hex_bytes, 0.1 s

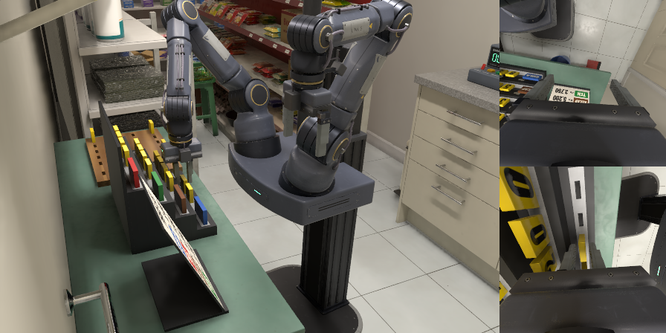R -197 655 1218, 0 100 0, 92 0 40, 26. L 117 393 911, 0 100 0, 49 0 -87, 110. Base. Camera 724, 0 45 89, 100 0 0

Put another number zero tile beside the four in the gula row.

7FB7FD78A800800800C3D800800800800800800000800800800
